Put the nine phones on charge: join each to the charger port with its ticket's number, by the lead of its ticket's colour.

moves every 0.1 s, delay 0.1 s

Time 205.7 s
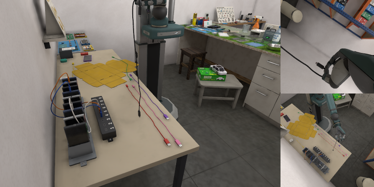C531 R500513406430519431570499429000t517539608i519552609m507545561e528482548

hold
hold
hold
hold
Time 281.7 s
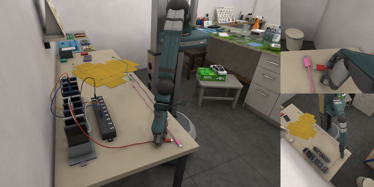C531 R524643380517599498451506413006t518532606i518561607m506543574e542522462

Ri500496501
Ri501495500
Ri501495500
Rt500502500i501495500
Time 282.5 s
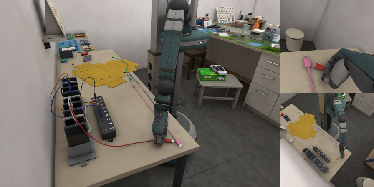C531 R525643379517599498451506413000t518537607i519553608m506543574e542522462

Ri501496499
Rt501511494i502491494m500500498
Rt502516492i503488492m501500497
Rt501514493i502490493
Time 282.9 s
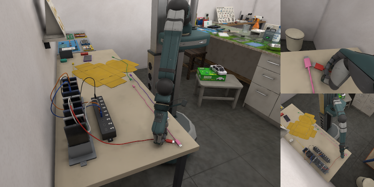C531 R525643379517598498451507413000t518536606i520549607m506543573e542522462

Rt501514493m500500497
Rt502514493i503489492m500500497
R500499500t502515492m500500497
Ri503488491m500500497
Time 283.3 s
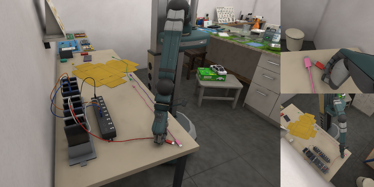C531 R525643379517599498451507413000t518537606i520549607m506544570e542522462

hold
Rt501512494i502490493m500500498
Rt501510495i502492494
Rt501507497i501497497m500500501
R499501500t500500499i499506499m500501503
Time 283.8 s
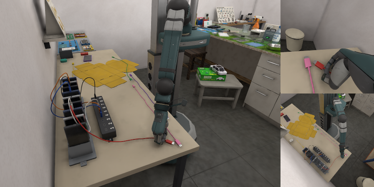C531 R525643379517598498451507413000t518537606i520549607m507544567e542522462

Rt500496500i498512500m500500505
R500500500t500494501i498512501m500500506
Ri499510501m500499504
Rt500497500i499506501m500500502
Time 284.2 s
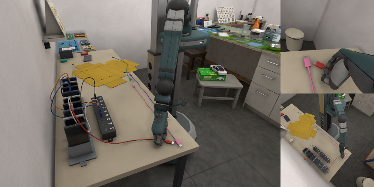C531 R524643379517599498451507413002t518534606i518559607m507544572e542522462

Rt500499500i499504501m500500501
hold
hold
R501501498501496502500
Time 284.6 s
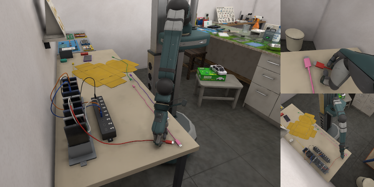C531 R525643379517599498451506413007t518532607i518564607m507543574e542522462

R503502496503492504500t500505500i500497501
R503502497i500496501
R502502499501498501500i500496501
Ri500495501
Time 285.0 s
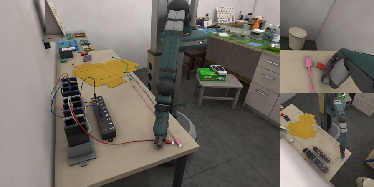C531 R525643378513599501457507410002t518535607i518561608m507543574e542523461

R501502501i501495500
Ri501495500
Rt500496500i501495500
Ri500496501
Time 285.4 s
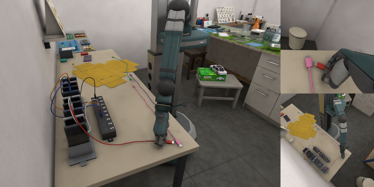C531 R525643378513599501458507410000t518536607i519555607m507543574e543523461

Ri500496500
Ri500496500
Rt500500499i500500501
Rt501512494i502491494m500500499
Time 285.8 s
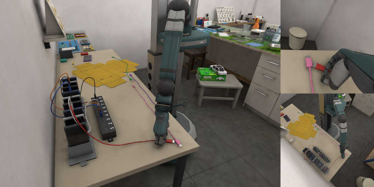C531 R525643378513599501458507410000t517533606i519551607m507543574e543523461

Rt503523487i504483486m500500497
Rt504527483i506479481
Ri506478481m500500497
Rt504526481i506477479m500500497
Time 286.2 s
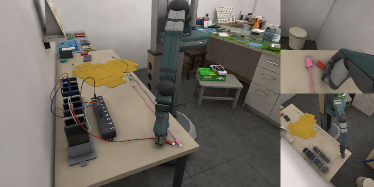C531 R525643379513599501458507410000t518537606i519550607m507544571e543523461

R500500500t504527480m500500497
R500500500t504525482i506478480m500500497
Rt503523484i505479482m500500497
Rt503520487i505481485m500500497
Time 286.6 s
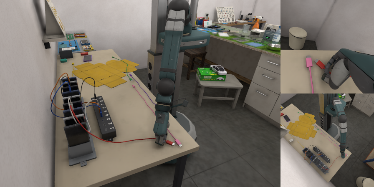C531 R525643379513599501458507410000t518538606i519550608m507544568e543523461

Rt503517490i504484488m500500497
Rt502514492i503487491m500500497
R499500498t501511494i502489493m500501498
R497499495t501509496i502492495m500501500
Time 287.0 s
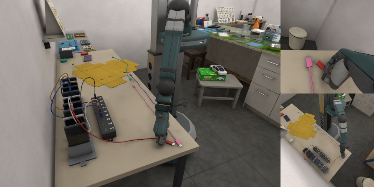C531 R525643378513599501458507410000t518537607i519550608m507544564e543523461

R495499490t501507497i502493496m499500502
R493499487500501500500
R493501487
R494502490t501508496i502492495m500500502
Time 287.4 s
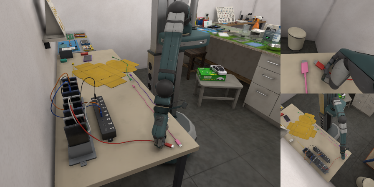C531 R523642374513599501457507410000t517537607i519550608m506544566e542525461

R497502495t501505497i501497496
Rt501500499i500506499m500501504
Rt501496499i499511499m500500504
Rt500494500i498512500
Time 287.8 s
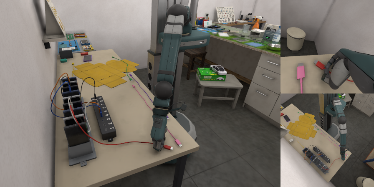C531 R522643372513599501457507410000t518537606i519555607m506544569e542529461

Rm500500502
Ri499505501m500500502
Ri499503501m500500502
Rm500500502
Rm500500502
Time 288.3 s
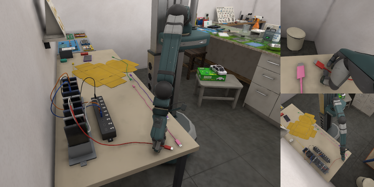C531 R522643372513599501457507410007t518531606i518563607m506544573e542528461

hold
Ri499501501
Ri499501502m500500501
hold
R503501499
R505502499500500499500t500505500i500496501
R505503500i501495500
Ri501495500
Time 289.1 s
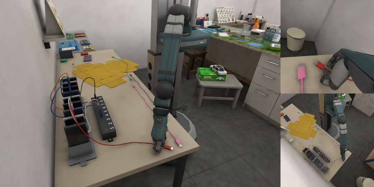C531 R523642372514599501457507410004t517533606i518561608m506544574e542528460

Ri501495500
Ri500495500
Rt500501500i500495500
Rt500496500i500496500
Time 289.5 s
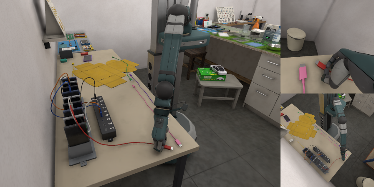C531 R524643372514599501457507410000t517536606i519555607m506544574e542528460

Rt501503498i501496498
Rt500502499i500498499m500500498
R500500500500500500500t500504499i500499499
Ri500499500m500500498
